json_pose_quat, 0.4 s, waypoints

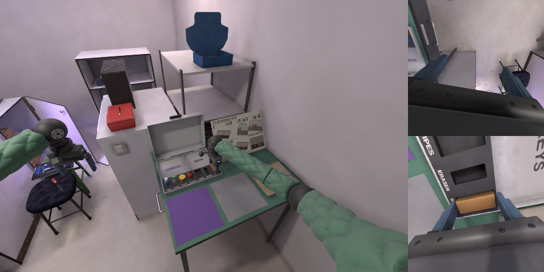R 855 -204 38, 0 0 -100, 97 23 0, 77. L 705 437 308, 0 0 -100, 0 100 0, 110. Base. Head -10 37. Camera 151 -12 852, 78 -14 -61, -17 -98 0
{"right": {"position": [0.855, -0.204, 0.038], "rotation": [0.001, -0.622, -0.783, -0.002], "gripper": 0.077}, "left": {"position": [0.705, 0.437, 0.308], "rotation": [0.001, 0.000, -1.000, 0.001], "gripper": 0.110}, "base": [0.000, 0.000, 0.000], "head": [-0.174, 0.645]}

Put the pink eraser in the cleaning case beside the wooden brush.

{"right": {"position": [0.855, -0.203, 0.043], "gripper": 0.086}, "left": {"position": [0.705, 0.438, 0.307], "rotation": [0.001, 0.000, -1.000, 0.000]}}
